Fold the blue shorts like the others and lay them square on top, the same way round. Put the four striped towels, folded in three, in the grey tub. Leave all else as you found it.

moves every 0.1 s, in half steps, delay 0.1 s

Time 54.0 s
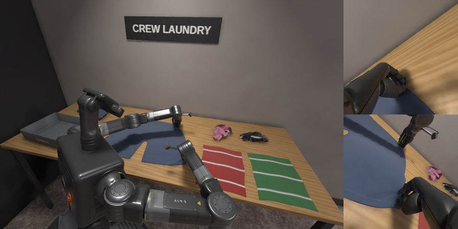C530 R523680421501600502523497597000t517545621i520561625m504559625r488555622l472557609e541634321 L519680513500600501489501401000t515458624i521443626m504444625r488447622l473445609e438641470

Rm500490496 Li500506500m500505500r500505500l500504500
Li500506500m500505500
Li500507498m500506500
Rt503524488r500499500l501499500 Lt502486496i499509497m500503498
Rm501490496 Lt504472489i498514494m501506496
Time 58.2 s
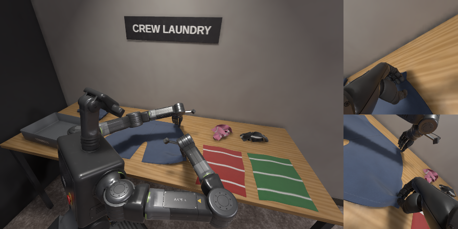C530 R522671421500600502523498597000t513546621i518560626m504558625r488551622l473553609e542630322 L519673507500600501505501400024t515473624i521433626m504434625r488434622l472432609e443636467

L498500490500494500500t500506500i500494500m500493500r500493500l500493500
L499502492500494500500t500502500i500499500m500499500r500499500l500498500
L499502492t500507500i500494500m500494500r500494500l500494500
L499502492500496500500t500502500i500499500m500499500r500499500l500499500
L498502490t500506500i500494500m500494500r500494500l500494500
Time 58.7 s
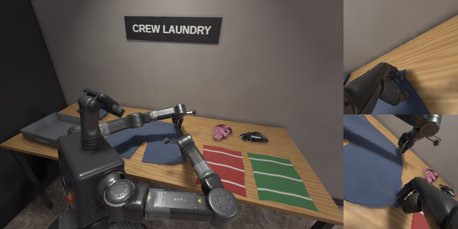C530 R522671421500600502523498597000t513546621i518560626m504558625r488551622l473553609e542630322 L520673505500600501511501401034t515478624i521429626m504429626r488428622l472426609e444636465

L498502490500498500500t500501500i500499500m500499500r500499500l500499500
L498504493500498500500t500506500i500494500m500494500r500494500l500494500
L500504494t500501500i500499500m500499500r500499500l500499500
L498508493t501507500i500494500m500494500r500494500l500494500
L497510495
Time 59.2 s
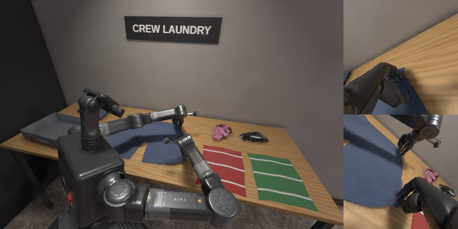C530 R522671421500600502523498597000t513546621i518560626m504558625r488551622l473553609e542630322 L520675503499600501513501401047t514484624i521422626m504422626r488422622l472420610e445637464

L497516495
L498520496
L497520497r500499500
L497514497
hold
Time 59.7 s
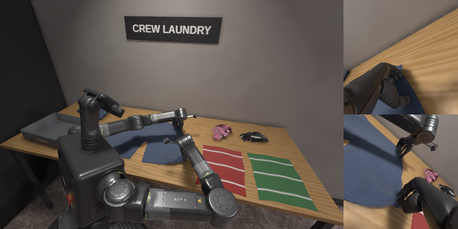C530 R522671421500600502523498597000t513546621i518560626m504558625r488551622l473553609e542630322 L520680502499600501513501401056t515489624i521418626m504418626r488418622l472415609e445640463

L497504500m501499500
L497504500
Lt499500500
Lm500499500
Lt500497500i500501500m500501500r500505500l500505500
Lt500492500i500504500m500502500r500506500l500506500
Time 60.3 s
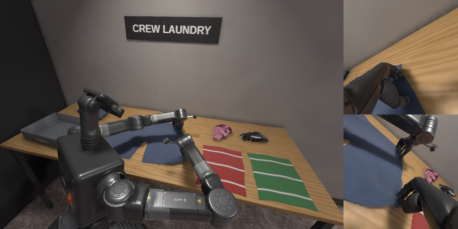C530 R522671421500600502523498597000t513546621i518560626m504558625r488551622l473553609e542630322 L520680502500600501513501401056t515489624i521418626m504418625r488417622l472415609e445640463

R497496500 Lt501488499i500506499m500503500
Lt501487499i500506499m500504500r500503500l500503500
Lt501486498i500507499m500506499r500504500l500504500
Lt500492499r500505500l500505500
Lt500496500i500504500m500505500r500505500l500505500
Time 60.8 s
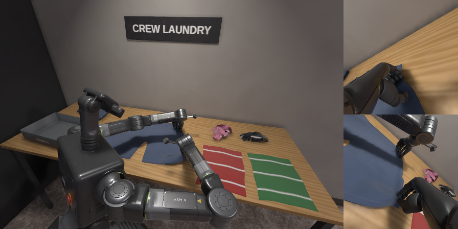C530 R522671421500600502523498597000t513546621i518560626m504558625r488551622l473553609e542630322 L520680501500600501513501401039t515477623i521425625m504422625r488424622l472423610e445640463

Lt500499500r500505500l500504500
Lt500500501l500503500
Lm500502500r500503500l500503500
Lt500498500i500501500m500503500
Li500502500r500502500l501502500
Lt501494499i500504500m500504500r500502500
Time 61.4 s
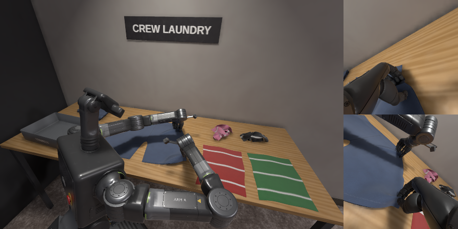C530 R522671421500600502523498597000t513546621i518560626m504558625r488551622l473553609e542630322 L520680502500600501513501401031t515475624i521429625m504427625r488432622l472430610e445640463

Lt501492499i500505500m500504500l500502500
Lt501486496i500507498m500505499r500502500
Lt501485496i500508498m500506499r500502500l500503500
Lt501486496i500508498m500506499r500503500l500503500
Lt501492498
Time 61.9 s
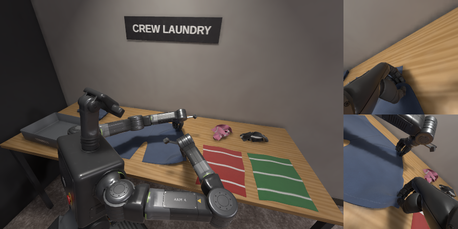C530 R522671422500600502523498597000t513546621i518560626m504558625r488551622l473553609e542630322 L520680502499600501513501401011t516462621i521438623m504433624r488435622l472433610e445640463

Lt501490497i499506499m500505499r500503500l500503500
Lt501492497m500505499r500503500l500503500
Lt501490496i500507498m500505499r500503500l500503500
Lt501491497i500507498m500504500r500503500l500503500
Lt502486494i500510497m500505499
Lm500505499r500502500l500502500
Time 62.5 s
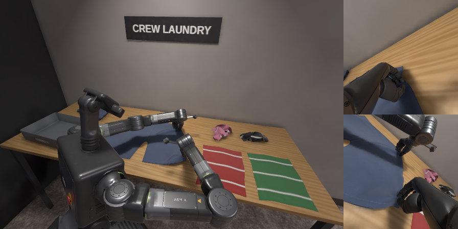C530 R522671421500600502523498597000t513546621i518560626m504558625r488551622l473553609e542630322 L520680502499600501513501401003t516458621i521441624m504439624r488440622l472439610e445640463

Lt503481491i499513495m500506498r500502500l500502500
Lr500502500
Lt503479490i499515495m501506498r500502500l500502500
Lt503478489m501506498
Li500516494m501507498r500502500
Lt503477489i500517494m500507498r500502500l500502500
Lt503477488m500508497r500502500
Lt503476488i498517493r500502499
Lt502475487i497518493m500509497r500502499l501502500
hold
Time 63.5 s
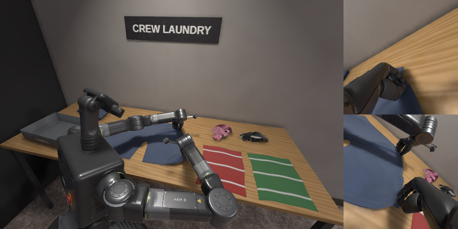C530 R522671421500600502523498597000t513546621i518560626m504558625r488551622l473553609e542630322 L520680502500600501513501401000t516457621i521442625m504442624r488445622l472444610e445640463

Lr500502500
Lt504474487i501519492
Lm501508497r500502500l500501500
hold
Lt503473486i497519492m501509496r500502500
Ll500501500
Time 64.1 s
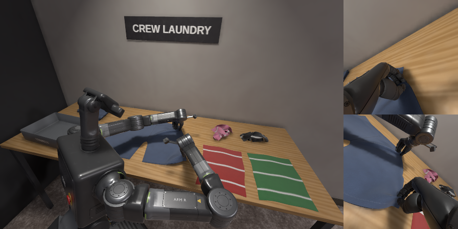C530 R522671421500600502523498597000t513546621i518560626m504558625r488551622l473553609e542630322 L520680502500600501513501401000t517457622i524442625m504443625r488447622l473446610e445640463

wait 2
R494490500 L496498499m501509496
R492482501498500499500 L496492499498500499500
R487472502498500496500 L494486500500502497500
R482466503498500496500 L493478499
R477458502498500496500 L490470499501504496500
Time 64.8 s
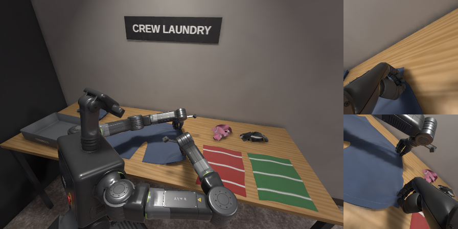C530 R521668422501600502524498597000t513546621i518560626m504558625r488551622l473553609e542628323 L520679502500600501512501401000t517457622i522442626m504443625r487448622l473447610e444640464

R475452502497500495500 L490464499500506494500
R472450505497500495500e498464527 L489466501500506494500m500509496
R471452506497500495500 L490466499500506494500
R469452505497502495500 L487468499498506493500i498520492
R468454504497502495500 L487468499498506493500
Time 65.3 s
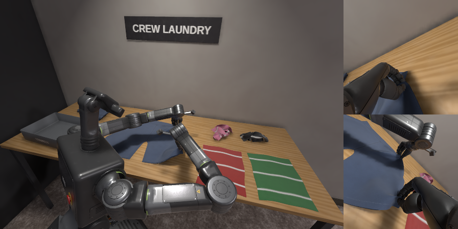C530 R516656423506600500524499597000t513546621i518560626m504558625r488551622l473553609e541621329 L518671502505600501508501400000t517457622i522442626m504444625r487448622l473447610e440639468

R468454506497502495500 L487468502499506492500e479492521
R468458506497500495500 L487468502499506492500t502472485i496520491m501510495r500501500l500501500e479490521
R466460505497500495500 L485470502499506492500
R464458505498502493500 L483468501499508492500m501509496
R462458507498502493500 L483468501499508492500
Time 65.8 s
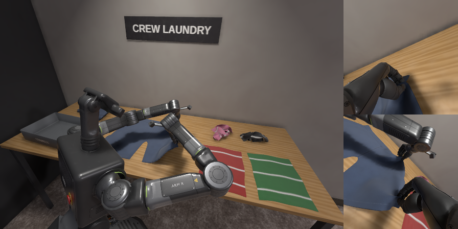C530 R508646424511599497525500597000t513546621i518560626m504558625r488551622l473553609e540613337 L516663502512599500502500400000t516457622i518441626m504445624r487449622l473447610e434637474

R459460507498502493500 L483470501499508489500
R459464507498502493500 L482472503499508489500i503522491
R459464507498500493500 L479472503499510489500
R458464509498500493500 L479472503499510489500m500508496
R455464509498502493500 L477472502499510486500m500509496r500501500
